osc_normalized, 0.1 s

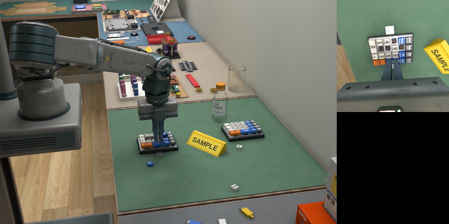R 401 -188 46, 0 0 -100, 100 0 0, 3. Base. Camera 248 -1245 652, 15 88 -44, 98 -18 -2

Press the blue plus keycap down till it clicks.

[0.073, -0.012, 0.010, 0.000, 0.001, -0.046, 0.51, 0.000, 0.000, 0.000]
